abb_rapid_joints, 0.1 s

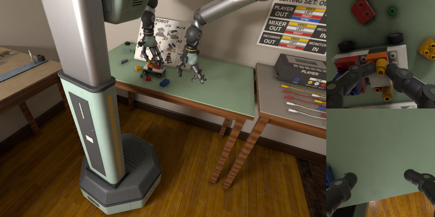R joints 84 51 -125 124 -58 -24 -112, 342 -244 815, 0 0 -100, -1 -100 0, 60, tips 0 -39 145, 23 99 132, 0 38 146, -23 103 129. L joints 80 15 -112 114 -67 -18 92, 349 16 837, -1 -7 -100, 7 100 -7, 9, tips 0 15 144, 23 -82 144, 0 -12 146, -23 -84 143. Torso joints 796. Base. Camera -510 -574 1299, 68 37 -63, 52 -85 7
T_ROB_R: MoveAbsJ [84.2,50.6,-124.7,124.3,-57.7,-24.5,-111.5], vmax, fine, tool0;
T_ROB_R: g_MoveTo 59.5;
T_ROB_R: Set_thumb [0.0,-39.5,145.0];
T_ROB_R: Set_index [23.0,99.3,132.1];
T_ROB_R: Set_middle [0.0,37.7,146.4];
T_ROB_R: Set_ring [-23.0,102.6,129.2];
T_ROB_L: MoveAbsJ [80.2,15.1,-112.1,113.6,-66.6,-18.3,91.9], vmax, fine, tool0;
T_ROB_L: g_MoveTo 8.8;
T_ROB_L: Set_thumb [0.0,14.7,144.0];
T_ROB_L: Set_index [23.0,-82.0,143.8];
T_ROB_L: Set_middle [0.0,-11.7,146.0];
T_ROB_L: Set_ring [-23.0,-84.2,143.0];
Set_torso [796.4];
Set_base [0.0,0.0,0.0];

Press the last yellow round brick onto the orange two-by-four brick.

T_ROB_R: g_MoveTo 59.8;
T_ROB_R: Set_thumb [0.0,-39.8,144.6];
T_ROB_R: Set_index [23.0,103.1,128.3];
T_ROB_R: Set_middle [0.0,37.8,146.3];
T_ROB_R: Set_ring [-23.0,101.7,129.6];
T_ROB_L: MoveAbsJ [80.2,15.1,-112.1,113.3,-66.5,-18.3,91.7], vmax, fine, tool0;
T_ROB_L: g_MoveTo 0.0;
T_ROB_L: Set_thumb [0.0,-7.4,132.7];
T_ROB_L: Set_index [23.0,-81.6,144.0];
T_ROB_L: Set_middle [0.0,23.3,124.0];
T_ROB_L: Set_ring [-23.0,-87.8,140.5];
Set_base [0.0,-0.1,0.0];
